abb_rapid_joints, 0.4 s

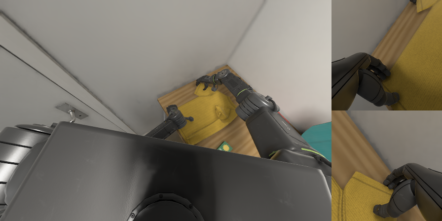R joints 56 16 -72 28 108 -43 -71, 629 -153 816, 2 2 -100, 54 84 2, 43, tips 12 11 105, 18 67 106, 3 67 105, -11 68 102, -24 70 92. L joints -3 0 -44 99 -37 -79 63, 388 7 816, 2 1 -100, -95 -32 -2, 37, tips 13 -14 104, 18 -64 105, 3 -64 106, -10 -65 102, -23 -67 92. Torso joints 831. Base. Camera 112 10 1477, 40 7 -91, 18 -98 0
T_ROB_R: MoveAbsJ [55.5,16.2,-71.9,27.8,107.9,-43.2,-71.3], vmax, fine, tool0;
T_ROB_R: g_MoveTo 43.3;
T_ROB_R: Set_thumb [12.4,11.2,104.5];
T_ROB_R: Set_index [17.8,66.9,105.6];
T_ROB_R: Set_middle [3.1,67.2,105.2];
T_ROB_R: Set_ring [-10.8,67.8,102.3];
T_ROB_R: Set_little [-23.5,69.7,92.2];
T_ROB_L: MoveAbsJ [-3.2,-0.3,-43.6,99.2,-36.5,-78.9,63.3], vmax, fine, tool0;
T_ROB_L: g_MoveTo 37.0;
T_ROB_L: Set_thumb [12.7,-14.4,104.5];
T_ROB_L: Set_index [17.5,-63.9,105.4];
T_ROB_L: Set_middle [3.4,-64.2,105.6];
T_ROB_L: Set_ring [-10.4,-64.8,102.2];
T_ROB_L: Set_little [-23.2,-66.6,91.9];
Set_torso [830.7];
Set_base [0.0,0.0,0.0];

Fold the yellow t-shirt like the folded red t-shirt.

T_ROB_R: MoveAbsJ [55.6,14.0,-70.6,23.3,108.9,-43.8,-74.6], vmax, fine, tool0;
T_ROB_R: g_MoveTo 43.5;
T_ROB_R: Set_thumb [12.5,11.0,104.5];
T_ROB_R: Set_index [17.8,66.3,105.7];
T_ROB_R: Set_middle [3.1,67.3,105.2];
T_ROB_R: Set_ring [-10.8,67.2,102.4];
T_ROB_R: Set_little [-23.4,69.7,92.2];
T_ROB_L: MoveAbsJ [-3.1,-0.4,-43.6,98.1,-36.6,-78.1,63.8], vmax, fine, tool0;
T_ROB_L: g_MoveTo 37.2;
T_ROB_L: Set_thumb [12.7,-14.6,104.5];
T_ROB_L: Set_index [17.6,-64.6,105.4];
T_ROB_L: Set_middle [3.4,-64.1,105.6];
T_ROB_L: Set_ring [-10.4,-64.6,102.2];
T_ROB_L: Set_little [-23.2,-66.4,91.9];
